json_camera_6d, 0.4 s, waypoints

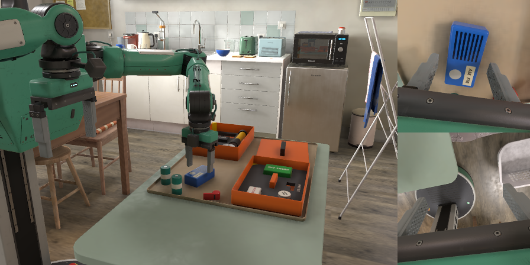R -244 14 663, 0 95 31, -38 29 -88, 110. L 3 106 1131, 0 95 31, 80 19 -57, 72. Base. Camera 510, 0 -95 -31
{"right": {"position": [-0.244, 0.014, 0.663], "rotation": [0.925, 0.118, -0.361, -0.380, 0.289, -0.879], "gripper": 0.110}, "left": {"position": [0.003, 0.106, 1.131], "rotation": [0.595, -0.253, 0.763, 0.804, 0.185, -0.566], "gripper": 0.072}, "base": [0.000, 0.000, 0.000]}

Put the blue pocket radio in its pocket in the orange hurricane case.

{"right": {"position": [-0.244, 0.014, 0.663], "rotation": [0.925, 0.117, -0.361, -0.380, 0.289, -0.879], "gripper": 0.110}, "left": {"position": [0.003, 0.132, 1.138], "rotation": [0.595, -0.252, 0.763, 0.804, 0.183, -0.566], "gripper": 0.072}, "base": [0.000, -0.001, -0.001]}
